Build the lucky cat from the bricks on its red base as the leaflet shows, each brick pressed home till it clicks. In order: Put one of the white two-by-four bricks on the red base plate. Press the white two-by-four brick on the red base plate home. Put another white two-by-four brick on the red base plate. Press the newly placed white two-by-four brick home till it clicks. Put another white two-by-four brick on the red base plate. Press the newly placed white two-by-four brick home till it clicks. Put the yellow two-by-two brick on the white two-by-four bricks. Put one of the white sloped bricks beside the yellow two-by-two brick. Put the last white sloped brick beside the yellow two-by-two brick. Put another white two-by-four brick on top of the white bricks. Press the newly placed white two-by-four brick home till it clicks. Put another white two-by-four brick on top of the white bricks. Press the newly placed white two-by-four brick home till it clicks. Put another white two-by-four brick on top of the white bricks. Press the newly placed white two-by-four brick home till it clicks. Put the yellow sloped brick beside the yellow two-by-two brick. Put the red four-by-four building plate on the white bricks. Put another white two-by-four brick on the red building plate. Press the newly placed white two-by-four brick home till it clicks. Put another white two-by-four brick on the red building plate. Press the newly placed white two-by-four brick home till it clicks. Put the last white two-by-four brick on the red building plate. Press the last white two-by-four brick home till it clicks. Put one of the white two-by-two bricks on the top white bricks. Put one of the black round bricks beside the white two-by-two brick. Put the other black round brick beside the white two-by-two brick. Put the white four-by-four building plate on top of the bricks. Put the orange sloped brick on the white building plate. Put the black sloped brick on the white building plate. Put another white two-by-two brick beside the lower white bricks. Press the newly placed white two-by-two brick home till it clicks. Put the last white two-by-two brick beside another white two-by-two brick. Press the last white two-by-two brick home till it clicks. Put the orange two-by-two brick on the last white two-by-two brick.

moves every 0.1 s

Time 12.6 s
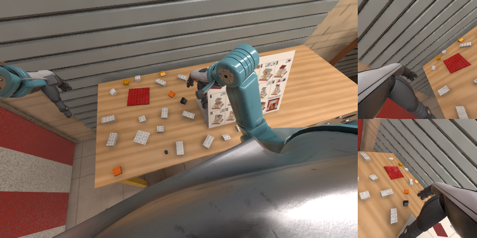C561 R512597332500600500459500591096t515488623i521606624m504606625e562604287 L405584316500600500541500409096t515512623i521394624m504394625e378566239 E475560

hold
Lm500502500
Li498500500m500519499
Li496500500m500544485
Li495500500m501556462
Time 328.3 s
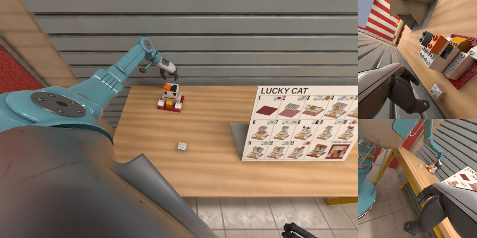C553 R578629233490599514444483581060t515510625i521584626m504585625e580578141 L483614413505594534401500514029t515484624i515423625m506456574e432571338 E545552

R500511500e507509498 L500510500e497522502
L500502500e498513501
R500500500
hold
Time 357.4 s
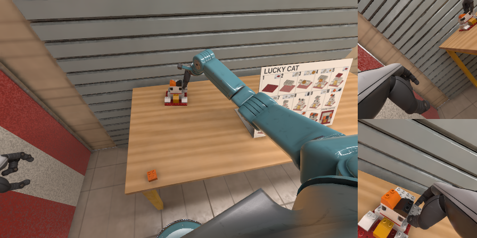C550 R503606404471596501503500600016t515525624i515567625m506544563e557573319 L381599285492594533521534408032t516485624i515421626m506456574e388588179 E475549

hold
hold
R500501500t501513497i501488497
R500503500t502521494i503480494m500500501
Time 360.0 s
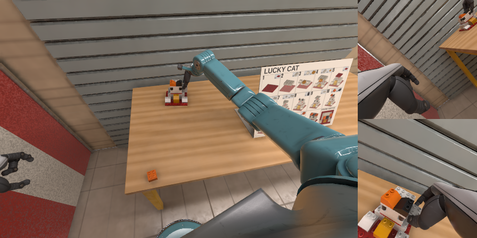C550 R503606404471596501503500600016t515525624i516567626m506545563e557573319 L381599285492594533521534408032t516485624i515421626m506456574e388588179 E475549

hold
hold
Ri501490498
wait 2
R501499500t500505499i500495499
Rt501500500i500499500
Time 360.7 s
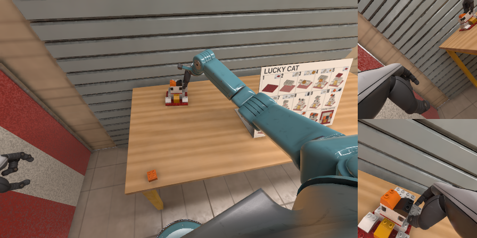C550 R503606404471596501503500600016t515525624i515567626m506545563e557573319 L381599285492594533521534408032t516485624i515421626m506456574e388588179 E475549

R500499500t500499500i500501500
R500499500t500498500i500501500
Rt500498500i500502500
R500498500t500497500i500503500
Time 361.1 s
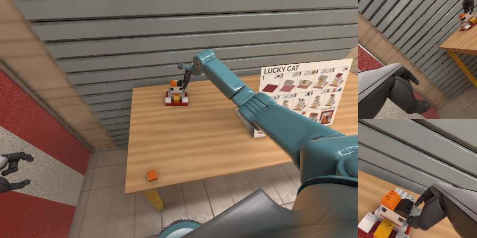C550 R503605404471596501503500600020t515523625i515569626m506545563e557573319 L381599285492594533521534408032t516485624i515421626m506456574e388588179 E475549

R500490500t500492500i500509499m500499504
R500483502t500492500i500510499m500500506
R502483510m500500506
R503489519m500500506
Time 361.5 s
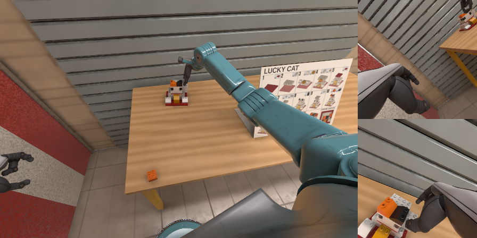C550 R504599407471596501503500600032t514515625i515579625m506545569e556570321 L381599285492594533521534408032t516485624i515421626m506456574e388588179 E475549

R503498519t501499500i500501500m500499505
R502506513m500499504
R501509507
R500509503
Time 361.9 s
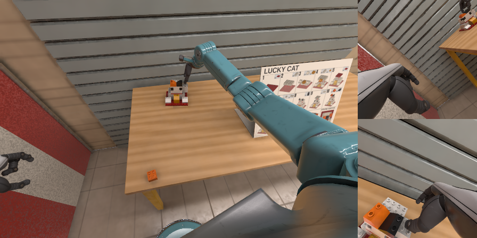C550 R505601412471596501503500600033t515514625i515580625m506544574e551566323 L381599285492594533521534408032t516485624i515421626m506456574e388588179 E475549

R500509500m500500501
R501509499
R501508500
R501509500
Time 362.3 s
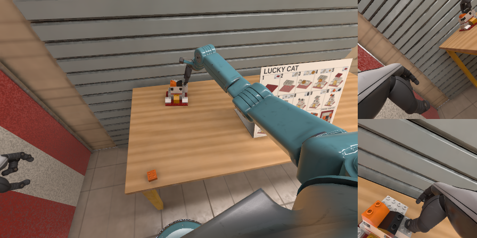C550 R505603413470595501503500600032t516515624i515580625m506544574e551567323 L381599285492594533521534408032t516485624i515421626m506456574e388588179 E475549

R501512500t499499500
R501514500
R501515499t498499500
R501514499t497499500
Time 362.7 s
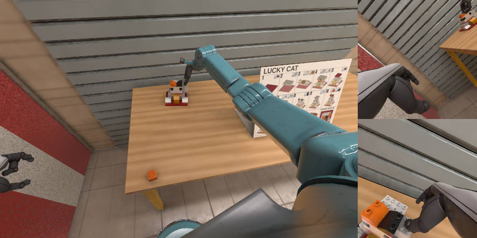C550 R505604413470595501503500600032t517515624i515580625m506544574e551567323 L381600285492594533521534408032t516485624i515421626m506456574e388588180 E475549

R500510499
R499505500
R498499500t496498500
R498493500t496498501
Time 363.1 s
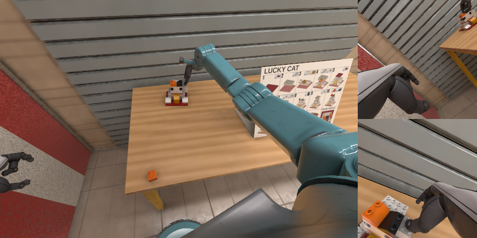C550 R505603412471596500503501600032t515515624i515580625m506544574e551566323 L381600285492594533521534408032t516485624i515421626m506456574e388588179 E475549

R499488500
R500486500t500499500
R500491500t502501500
hold
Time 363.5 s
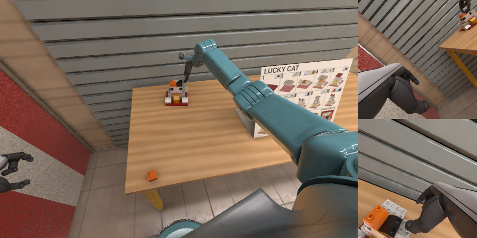C550 R505599412471596501503500600033t514514624i515580625m506544574e551565323 L381599285492594533521534408032t516485624i515421626m506456574e388588179 E475549

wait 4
R500501500
hold
R500501500
hold
hold
R501495493t500502500i500499500
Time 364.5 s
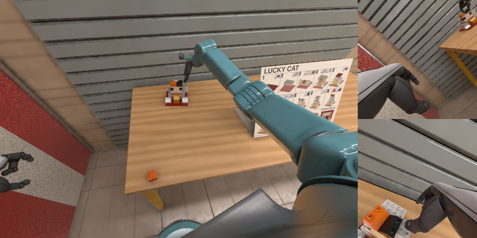C550 R505599412471596501503500600033t515514625i515580625m506544574e551565323 L381599285492594533521534408032t516485624i515421626m506456574e388588179 E475549

R503490485500499500500t500506499i500495500m500500499e519506497
R506488472500496500500t500501500i500499500m500499500
R507489459500491500500t500505500i500495500m500500499
R506491448499486499500t500499500i500501500m500500501
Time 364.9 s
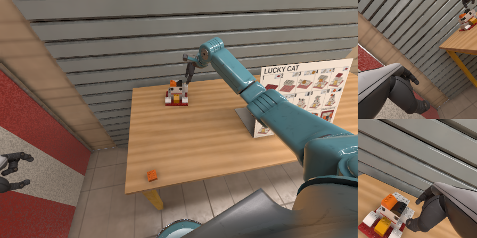C550 R507594398471596499494499600027t515518624i515576625m506544574e563570320 L381599285493594533521534408032t516485624i515421626m506456574e388588179 E475549

R505492442499482499500t500499500
R503494440499478499500i500502500
R502496440499476499500
R499497440499475499500
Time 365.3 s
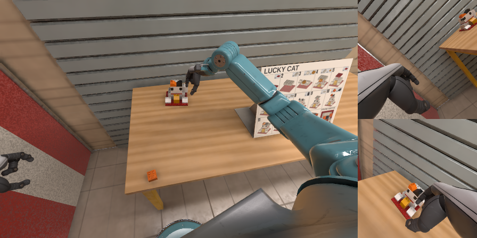C550 R508592372475596491464499593029t515517624i515577625m506544575e579575312 L381599285493594533521534408032t516485624i515421626m506456574e388588179 E475549

R496497440499474499500e528498486
R494498440500473499500
R491499440500472499500
R488500441500471499500
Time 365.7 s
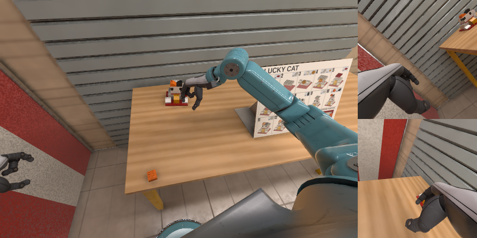C550 R505591347482597484431499572029t515516624i515577625m506544575e589574307 L381600285492594533521534408032t516485624i515421626m506456574e388588179 E475549

R485501442499470499500
R482502442499469500500
R479503443500469500500
R476505444501469500500
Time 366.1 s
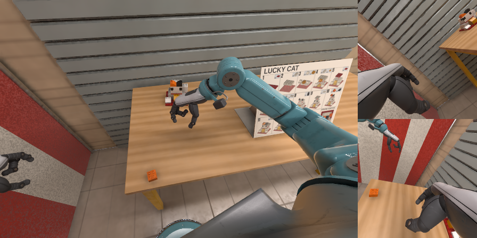C550 R497592322492597478407500536029t515516624i515577625m506544575e587576306 L381600285492594533521534408032t516485624i515421626m506456574e388588179 E475549

R473506445501468500500
R469509447501468500500
R465511451501470500500
R463516455500472500500
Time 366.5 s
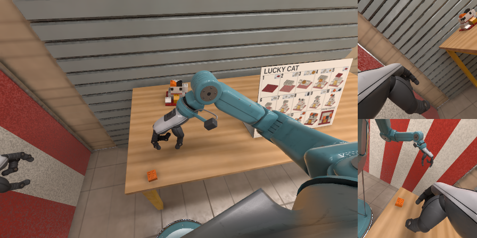C550 R484597300502598479400500491029t515516624i515577625m506544575e573582310 L381600285492594533521534408032t516485624i515421626m506456574e388588179 E475549

R462521460500475500500
R467527469501482500500
R474530479501490501500
R484526489500496501500
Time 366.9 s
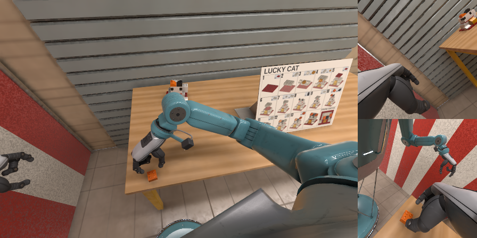C550 R471608289507598480405500468029t515516624i515577625m506544575e556589309 L381600285492594533521534408032t516485624i515421626m506456574e388588179 E475549

R493519495
R498510499
R500504500
hold
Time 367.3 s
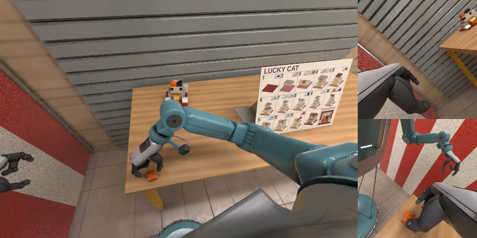C550 R470612288507598480405500468029t515516624i515577625m506544575e556591307 L381599285492594533521534408032t516485624i515421626m506456574e388588179 E475549

hold
R501506501
R502513501500499500500
R502518501
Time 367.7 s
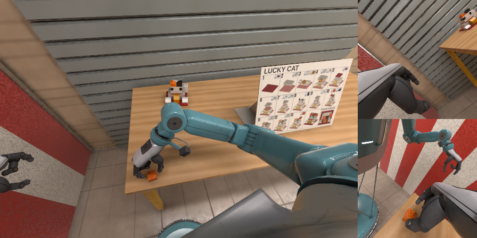C550 R471616288507598480406500467029t515516624i515577625m506544575e557592306 L381600285492594533521534408032t516485624i515421626m506456574e388588179 E475549

R501519500
R500517500
R500513500
R500507500
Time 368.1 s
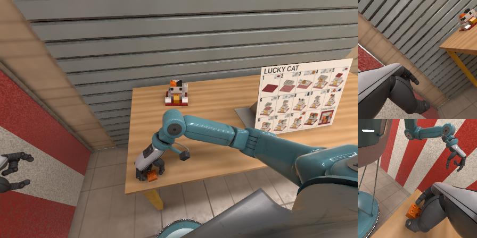C550 R471622288507598480406500467029t515516624i515577625m506544575e558594304 L381600285492594533521534408032t516485624i515421626m506456574e388588179 E475549

hold
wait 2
Rt500506500i500495500
Rt500512500i500489500
Rt500512500i500488500
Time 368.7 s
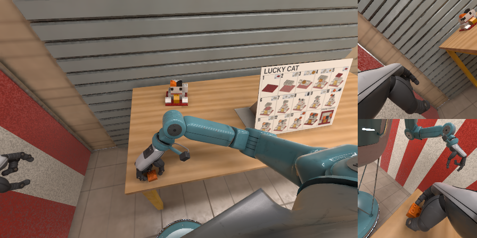C550 R471622288507598480406500467022t515521624i515573625m506544575e558594304 L381600285492594533521534408032t516485624i515421626m506456574e388588179 E475549

Rt500511500i500488500
Rt501500500i500498500
Rt501503499i501496499m500500498
Rt501507497i502492497m500500497
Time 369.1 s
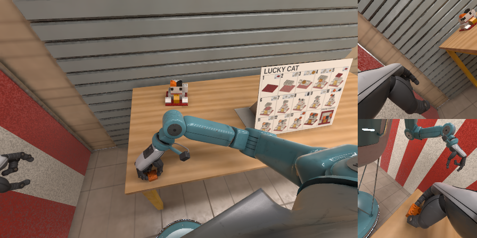C550 R471622288507598480406500467016t515525625i515568626m506544574e558594304 L381600285492594533521534408032t516485624i515421626m506456574e388588179 E475549

Rt500509498
R500495500t500511498i501490498m500500497
R500486500m500500497
R500474503m500500497
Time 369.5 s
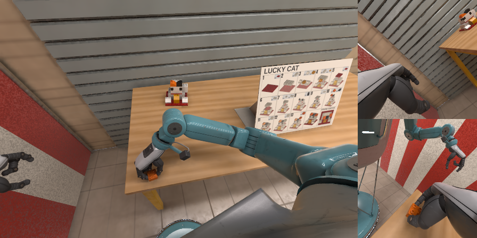C550 R471620288507598480406500467015t515526624i515568625m507544571e558593305 L381600285492594533521534408032t516485624i515421626m506456574e388588179 E475549

R501461507t501510498m500500497
R505453515500503500500
R508451526499508500500m500500497
R511456537499514500500
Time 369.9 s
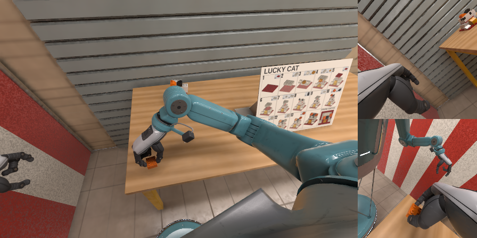C550 R473601295505598480404499472015t515526625i515568626m507544567e557586311 L381600285492594533521534408032t516485624i515421626m506456574e388588179 E475549

R514463545500519500500m500500497
R516470550500523500500
R517476553500526499500m500500497
R517481556500529499500
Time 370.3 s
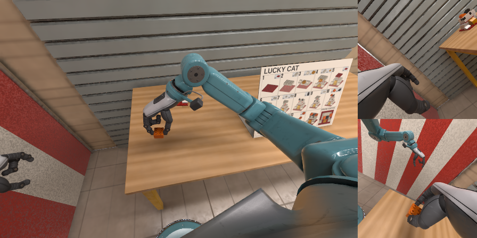C550 R479588315499598479400500505015t515526625i515568626m507544564e564577316 L381600285492594533521534408032t516485624i515421626m506456574e388588179 E475549

R517485557500530500500
R518488557500530500500
R518491558501531500500
R518494558501531500500
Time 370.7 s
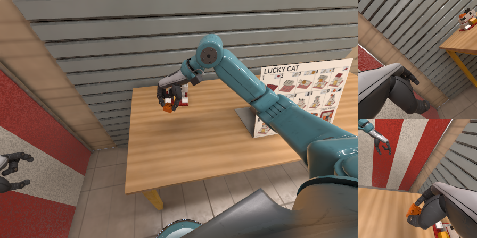C550 R486582340490598481412500548015t515526625i515568626m507544563e571572317 L381600285492594533521534408032t516485624i515421626m506456574e388588179 E475549

R518496558501531500500
R518498558501531500500
R518500558501532500500
R518503558501531500500
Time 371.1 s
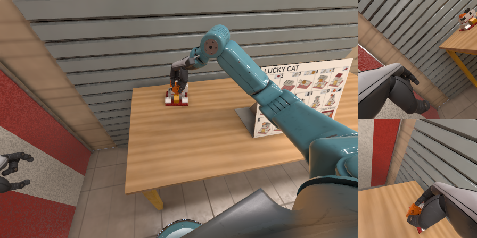C550 R494581365482598488443500582015t515526625i515568626m507544563e571569318 L381600285492594533521534408032t516485624i515421626m506456574e388588179 E475549

R517505558501530499500
R516508557501529499500
R516511557501528499500
R515516552501524499500
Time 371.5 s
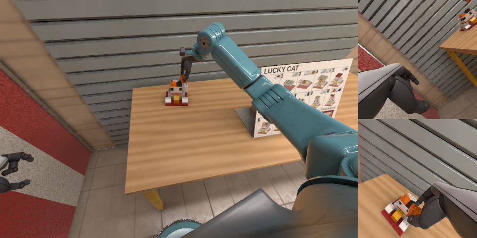C550 R502584390479598495482501598015t515526625i515568626m507544563e564566321 L381600285492594533521534408032t516485624i515421626m506456574e388588179 E475549

R513521544501517499500
R508522531501510500500
R503520516
R500515506
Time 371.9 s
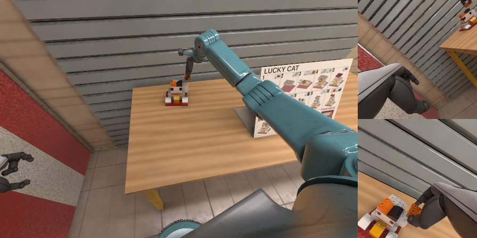C550 R506592404478598499500501600015t515526625i515568626m507544563e558565323 L381600285492594533521534408032t516485624i515421626m506456574e388588179 E475549

R500508501501500499500
hold
hold
R496504499
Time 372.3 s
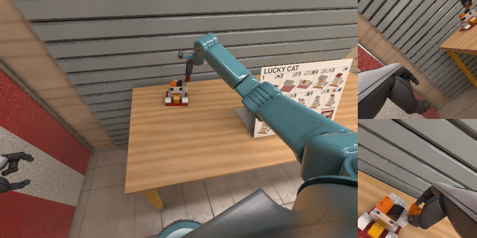C550 R506594404479598500500500600015t515526625i515568626m507544563e558566322 L381599285492594533521534408032t516485624i515421626m506456574e388588179 E475549

R492507499
R494509499
R498510500
R498510500
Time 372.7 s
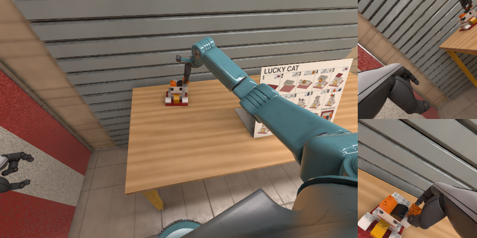C550 R504597404479598500500500600015t515526625i515568626m507544563e557567322 L381600285492594533521534408032t516485624i515421626m506456574e388588179 E475549

R497509500
R497508500
R499506500
R499503501
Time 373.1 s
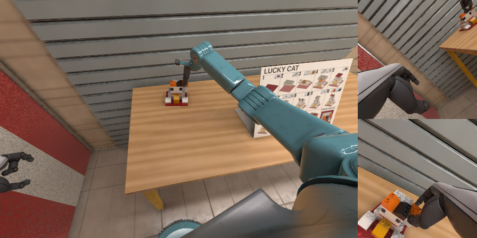C550 R503601404479598500500500600015t515526625i515568626m507544563e556569322 L381600285492594533521534408032t516485624i515421626m506456574e388588179 E475549

hold
R499501500
R499501498
R500501499
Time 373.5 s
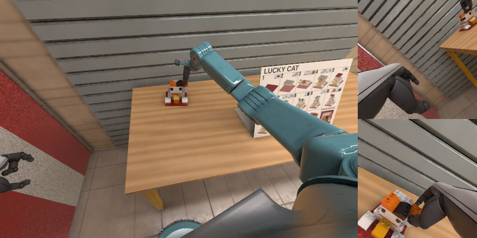C550 R503601404479598500500500600015t515526625i515568626m507544563e556569322 L381600285492594533521534408032t516485624i515421626m506456574e388588179 E475549

R500501501
hold
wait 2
Rt502517495i502483495m500501501
R501502500t503527491i504474491
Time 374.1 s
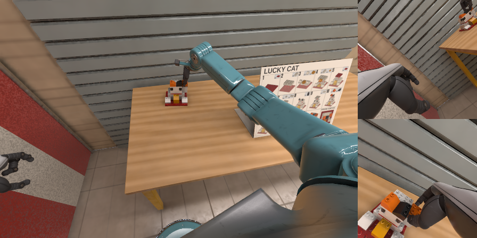C550 R503601404479598500500500600015t515526624i515567625m507544563e555569322 L381600285492594533521534408032t516485624i515421626m506456574e388588179 E475549

R501505500t504530489i505471489
R501508500t503530489i505470488
R501511499m500500499
R500513498
